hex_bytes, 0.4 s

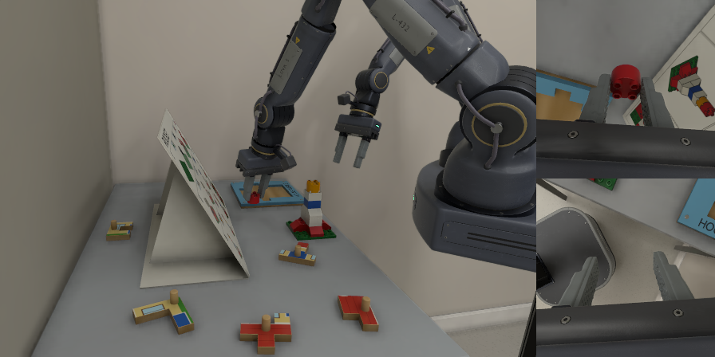R 224 223 972, -25 94 -23, -67 0 74, 56. L -24 293 873, -18 94 28, -84 0 -54, 30. Base. Camera 367, 1 28 96, 100 -4 0

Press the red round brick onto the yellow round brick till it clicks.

8007FC7FE8008008007E293460E4068A88009F1FFF800800800
